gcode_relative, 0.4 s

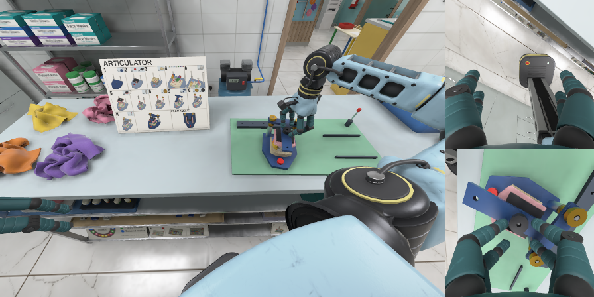R 331 -479 130, 1 0 -100, 97 -24 0, 32, tips 19 -24 131, 19 24 131, -19 24 131, -19 -24 131. L 350 216 214, 0 0 -100, 0 -100 0, 112, tips 19 66 131, 19 -66 131, -19 -66 131, -19 66 131. Base. Head -33 50. Camera 117 -43 512, 54 -35 -76, -55 -84 0

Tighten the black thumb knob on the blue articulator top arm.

T1 G91 G1 X-0.5 Y-0.2 Z0.2 A-0.3 B0.5 C0.3 S29.6
T1 M100 (thumb) 0.0 4.5 0.0
T1 M100 (index) 0.0 -2.4 0.0
T1 M100 (middle) 0.0 -2.1 0.0
T1 M100 (ring) 0.0 2.6 0.0
